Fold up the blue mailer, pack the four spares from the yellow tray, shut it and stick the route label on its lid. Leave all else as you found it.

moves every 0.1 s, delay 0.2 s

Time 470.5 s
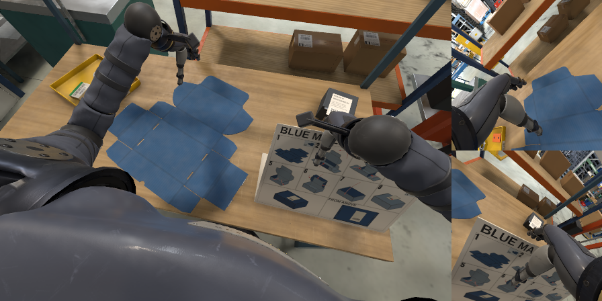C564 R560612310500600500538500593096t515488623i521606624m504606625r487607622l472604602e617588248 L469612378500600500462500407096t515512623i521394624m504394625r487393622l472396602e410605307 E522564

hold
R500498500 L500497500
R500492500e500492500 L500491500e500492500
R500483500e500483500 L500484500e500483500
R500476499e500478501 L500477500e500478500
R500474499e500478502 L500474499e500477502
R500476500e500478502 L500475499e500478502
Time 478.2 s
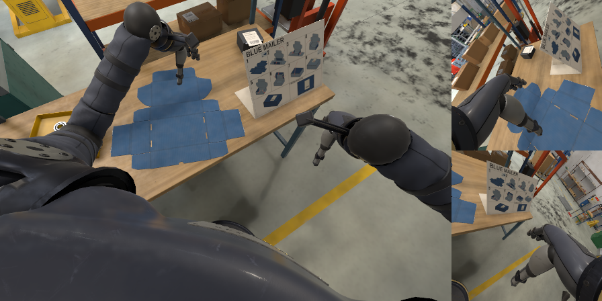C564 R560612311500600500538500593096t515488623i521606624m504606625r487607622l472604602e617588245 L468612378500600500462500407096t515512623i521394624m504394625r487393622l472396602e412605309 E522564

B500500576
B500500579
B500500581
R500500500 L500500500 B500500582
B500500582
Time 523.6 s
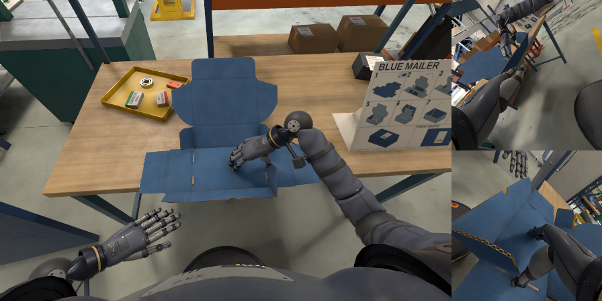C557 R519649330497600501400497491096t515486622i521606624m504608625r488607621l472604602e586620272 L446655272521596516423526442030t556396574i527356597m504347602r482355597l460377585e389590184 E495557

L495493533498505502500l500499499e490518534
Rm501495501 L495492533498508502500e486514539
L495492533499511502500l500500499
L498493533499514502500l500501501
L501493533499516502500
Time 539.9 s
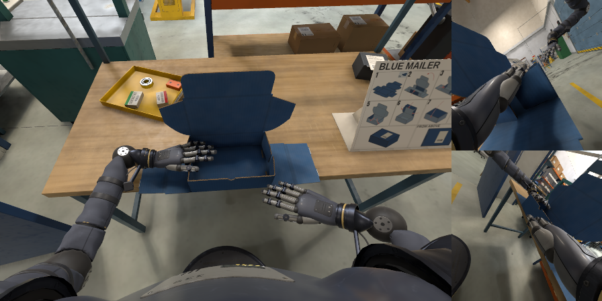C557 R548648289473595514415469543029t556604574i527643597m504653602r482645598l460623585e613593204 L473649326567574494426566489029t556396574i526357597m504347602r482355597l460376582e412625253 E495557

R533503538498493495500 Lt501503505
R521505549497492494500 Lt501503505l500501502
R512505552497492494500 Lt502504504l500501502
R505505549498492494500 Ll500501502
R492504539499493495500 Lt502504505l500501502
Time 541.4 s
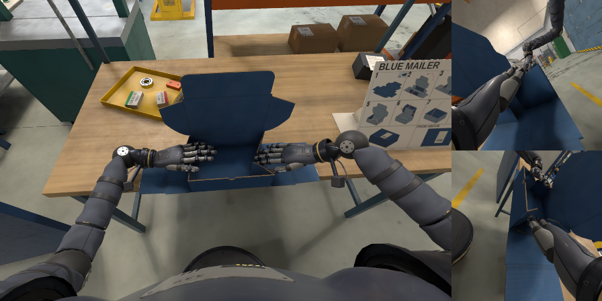C557 R547649326495600502406495534029t555604574i527643597m507653601r483644599l460623585e616602254 L473649326567574495426566489029t555396575i526357597m504347602r482355597l460376584e412625253 E495557

R487493506498517497500t499500500m495500501 Lt504504503l500502502
R502488499502507503500t499500500m494501500 Lt504504503
R516482493506498510500m491501499 Lt506504503l500501501
R522477488508495514500t502500500m493505495e530471466 Lt504503503l501502501
R522479485509496515500m492502497r500499501e529466462 Lt504504503
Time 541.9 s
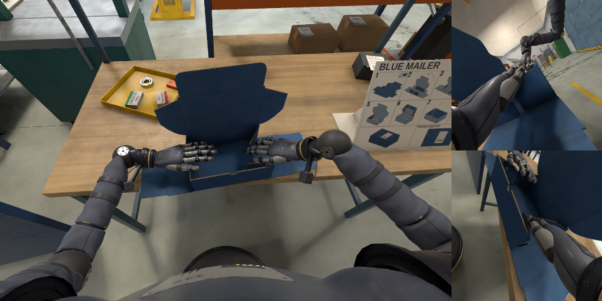C557 R540644327500600501418499557028t554604574i527644596m510651605r482645597l460623585e612607256 L473649326567574495426566489029t554396575i526357597m504347602r482355597l460377585e412625253 E495557

R523496480508499512500m498501498r500500501e525464458 Lt504505504
R526513477507502510500m501499500e512475451 Lt505505504l500499500
R531523474506503509500m503500500e496493442 Lt505504504l499498499
R535527472506504509500e482506438 Lt506504504l499500500
R536527471505503508500e473513441 Ll499502502
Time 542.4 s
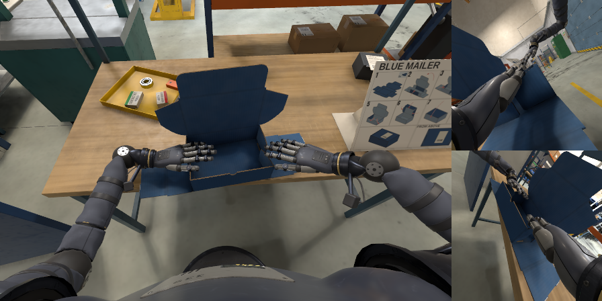C557 R551639318476596516419472551030t556604574i527644596m502653602r482645597l460623585e625591234 L473649326567574495426567489029t553396574i526357597m504347602r482355597l461378585e412625253 E495557

R535527470505503507500e468514449 Lt506505503
R534526470504502507500
R534526469503501506500 Lt505505504l500501502
R533526470503501505500 Lt507505503l500502503
R532527470503502505500 Lt508505503l500502502
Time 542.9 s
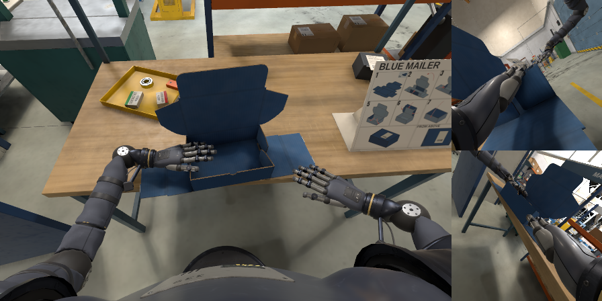C557 R569652302463589527428454551030t556604574i527644596m504654602r482645598l460623585e610596205 L473649326567574495426566489029t555396574i526357597m504347602r482355597l460377585e412625253 E495557

R522530479502504505500 Lt508505503
R508535492502506504500e482517501
R498531506502506503500 Lt504504503
R496523516501504502500 Lt503504503l499500500
R496513523500502501500 Lt503504503
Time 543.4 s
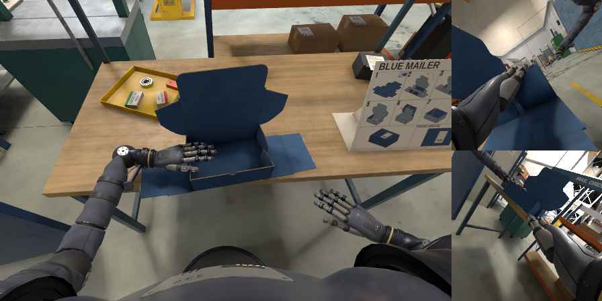C557 R582668289457583535436444553030t556604574i527644596m504654602r482645598l460623585e598603198 L473649326567574495426566489030t558397574i526357597m504347602r482355597l461379586e411625253 E495557

R497504528500501500500 Ll499500500
R499489525500498499500 Lt504504504
R499474517500495499500 Lt503503504
R498464512499492499500e524484506
R497462512498490498500e529480510 Lt501503504
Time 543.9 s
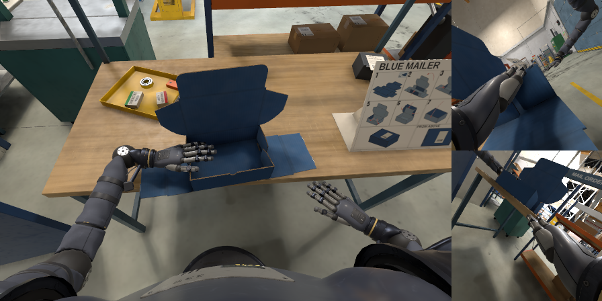C557 R580672300457582538438443554030t556604574i527644596m504654602r482645598l460623585e597610207 L473649326567574495426566489029t555396574i526357597m504347602r482355597l460378586e412625253 E495557

R496463513497488496500e531479515 Lt500503504
R495464513496486494500e531478520 Lt499503504l499501501
R492466514496485493500e531477526 L501512500500500500500
R489469516497484493500e528479531 L501511502503500500500
R485472517497484494500e524482536 L500511503505500500500t501502504
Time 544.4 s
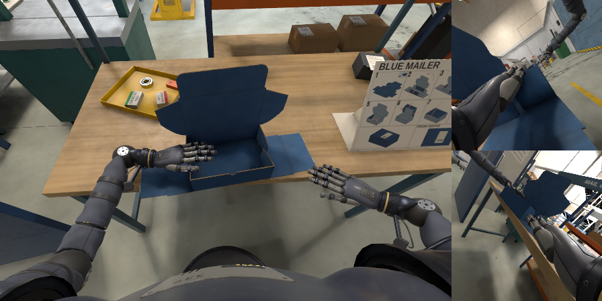C557 R579652306456586525425449542030t556604574i527644596m504654602r482645598l460623585e612599213 L473649326567574495426566489029t552396574i526357597m504347602r482355597l460378586e412625253 E495557

R484475517498484494500e520484540 L501511503506500501500t500502504l501500501
R481477518498484493500 L501511502504500501500t498502505
R478478518498484492500 Lt496502506l501499500
R475479518498485491500
R473481518499487489500
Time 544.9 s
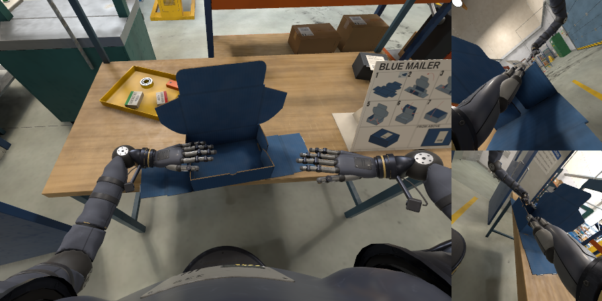C557 R571637314463592508410462519030t556604574i527644596m504654602r482645598l460623585e625589233 L473649327567574500426567494028t552395573i526357597m504347602r482355597l460378586e412625253 E495557

R480487514500492492500 Lt497503506l500500499
R491494507500497497500
L501511501501500501500t497504507
Lt499504507
hold
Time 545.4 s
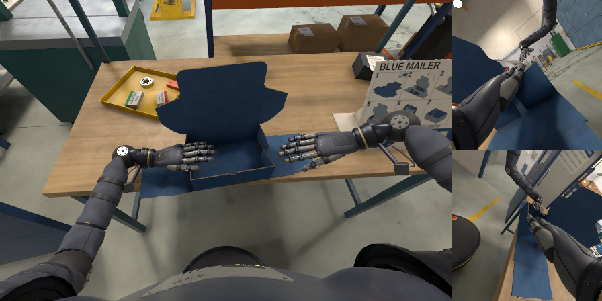C557 R561629320476597501403476502030t556604574i527644596m504654602r482645598l460623585e628585252 L473649327567574500426567494027t551394573i526357597m504347602r482355597l460379587e412625253 E495557

R509511509500503501500 L501512501499500500500
R521526517500508502500 L502512499498500500500l500497496
R526535521500511502500 L502512499497500501500
R524537522500511502500 L501512499496500501500l499497495
R516538519500509501500 L501512499495500501500t499504506
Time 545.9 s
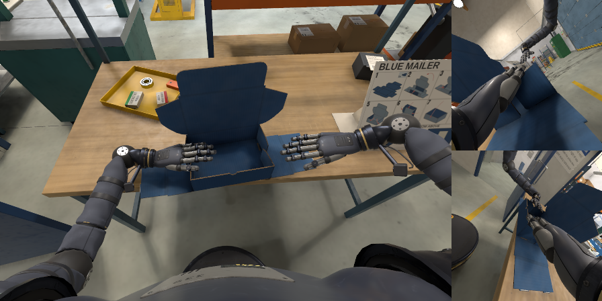C557 R566634323474597502404474507030t556604574i527644596m504654602r482645598l460623585e626588251 L473649327568573499427568494028t551395574i526357597m504347602r482355597l461379588e412625253 E495557

R507539515500507500500 L501512499495500500500l499497495
R502538511500506499500 L501512499l499498495
R500534509500504500500 Lt499503505l499498495
R499529505500502500500e491511503 Ll499498496
R499523503 Lt500502504l498497494
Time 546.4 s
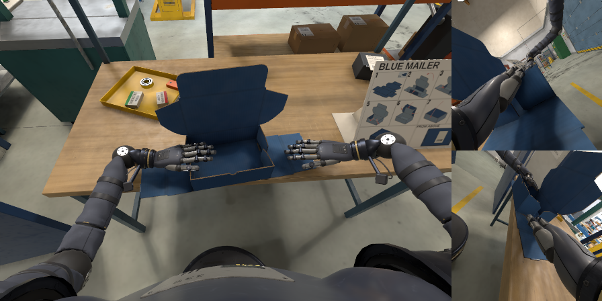C557 R573654332473596506407472523030t556604574i527644596m504654602r482645598l460623585e619598252 L473649326568573495427567490029t550396576i526357597m504347602r482355597l461377585e412625253 E495557

R500515502 Ll498498494
R500509500r500499501 Lt500502503l498497493
R500506494499502498500i499498502m500497504r500498502 Ll499498494
R500505484499504498500i499497503m500496505 L502511502498500501500t500502503l500502500
R500504477498505497500i500497504m501495506 L502511501t499502504l500501501
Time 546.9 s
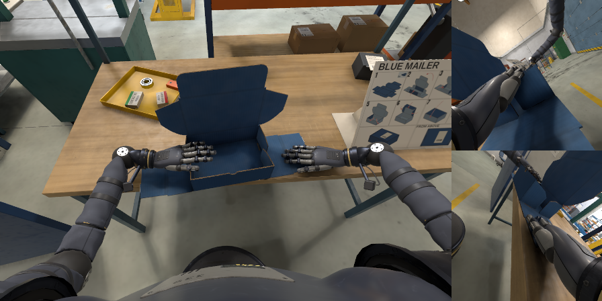C557 R573663333471595508408470524032t556604574i527645594m504657598r482647595l460623585e616603253 L473649326568573495427567490028t550395575i526357597m504347602r482355597l459374580e412625253 E495557

R500504474498505497500r501497503 Ll500501503
R500505475499505498500i502497504m503494507r501496504 Lt498502504l500500502
R500505475499505498500i503496505m503493508 Lt499502504l500501503
R499505482498503497500m504493508r502497504 Ll501502503
R500505491i503496505m504492509r502497504 Ll501502503
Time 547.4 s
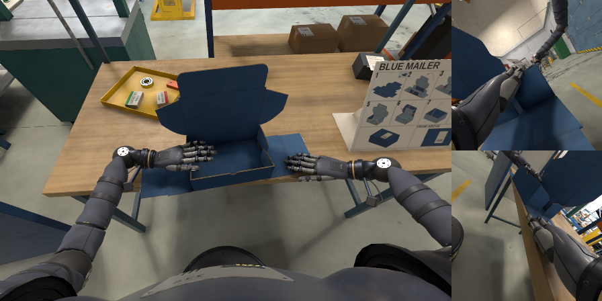C557 R573663323472595511411470534032t556604574i525646594m502656598r481646595l460623585e620599240 L473649326568574494426567489028t551395575i526357597m504347602r482355597l459373578e412625253 E495557

Lt501503503l501504505
Rm505491509r502496505 Ll500502503
R500505497i503497503m505491510r502496505 Ll499501503
R500498498i503497503m505491510 L501510500t499502504l499501502
R500489501i503497503r502496504 L501509500
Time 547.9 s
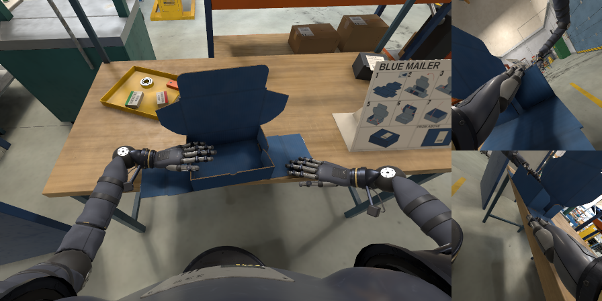C557 R573663319473595512412470538031t556604574i526645596m503655599r482646596l460623585e621597235 L473649326567574495426567489028t551395574i526357597m504347602r482355597l460376583e412625253 E495557

R499488512499496498500i501496504m503492508r502497503 L501508500t499501504
R498493526500495499500i498500500r500501499 L501507500t498501503l500501501
R498498534500495500500i498502498m498502498r499503497 L501506501t498501503l500501501
R498501535500495501500i498503497m497506494 L502505501t499502503
R499505529500495501500m497507493 Lt501502502l500501501
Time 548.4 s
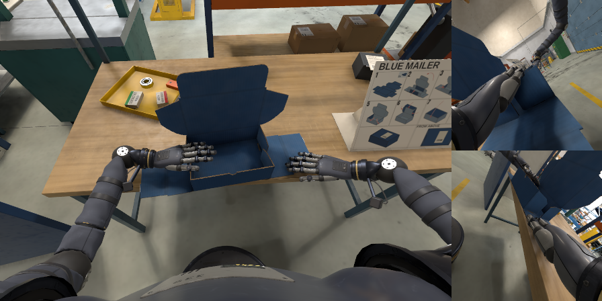C557 R572659324474596510410472534024t556604574i529640600m508646609r484642600l460623585e621597241 L473649325567574494426567489028t551395575i526357597m504347602r482355597l460377585e412625253 E495557

R499510520500497500500 L501505501t502502501l500501502
R499515511 Lt500501501
R500518504 Lt499500501l500500501
R500515496500501500500e499502497
R501511488499503498500r499498502e505496488 Lt499499500l501502502
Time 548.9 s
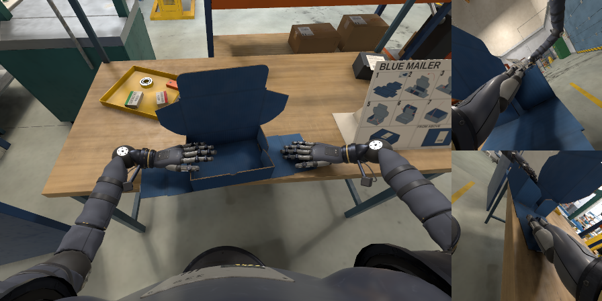C557 R572663336472596509409470528030t556604574i527644597m505655600r483645597l460623585e615604254 L473649325567574494426566489029t551396576i526357597m504347602r482355597l460378586e412625252 E495557

R501508483498504497500m500496505 Lt499500500l501503503
R501507480498504497500r500496505 Lt501500500
R501507479498504497500i502496505m502495507r501496505 Lt502501500l500499499
R501507479498503497500i503495506m502494507 Lt501501500l499498498
R501507479498503497500i503494507m503491510r502494507 Lt501501500l499498498
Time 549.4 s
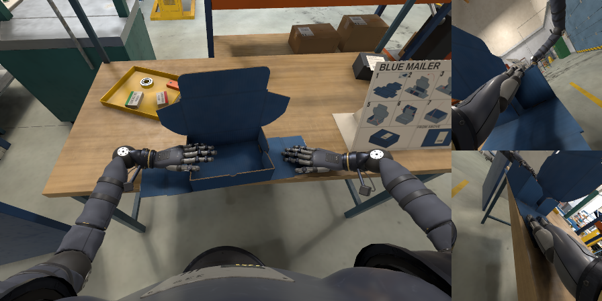C557 R572665332470595512411468533033t556604574i525647593m503658596r481648593l460624584e616603247 L473649325567574495426566490028t551395575i526357597m504347602r482355597l461380588e412625252 E495557

R501507479498503497500i504494507m503491510 Lt500501501l499499498
R501507484498502497500i504493508r502494508 Lt501501501l499501500
R501508491i504493508r502494507 Ll499501500
Ri504492508m503492509r502493508 Lt500500501l500500499
Ri504492509m503491510r501494506 Lt499500501l500501500
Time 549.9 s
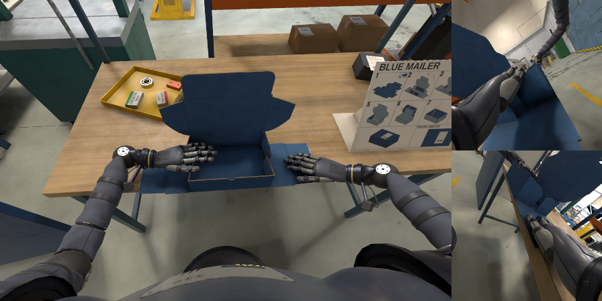C557 R572664324470595514414467540032t556604574i526646594m504657598r482647595l460623585e619600238 L473649325567574494426566489028t552395574i526357597m504347602r482355597l460377585e412625253 E495557

R501508495i503492509r501493508
R502498498497496494500i503492509m502491510r501492508 L501505501t497500501
R502484503496492491500m502491511 L501507501t497500501l500499500
R499475508496489489500i503493507m502491510r501494506 L501509501l500500501
R493470511496489489500i501498502r500499501 L500510501t498500502
